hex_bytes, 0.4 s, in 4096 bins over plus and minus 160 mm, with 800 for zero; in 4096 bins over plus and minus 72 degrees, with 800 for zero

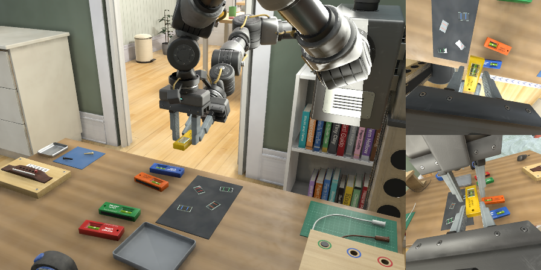R -25 389 825, -39 43 -82, -90 0 43, 29. L -42 379 789, 0 100 1, -90 0 43, 42. Camera 1280, 0 43 90, 100 0 0

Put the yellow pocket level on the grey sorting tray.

800800800800800800FFF801802806800800800FAA
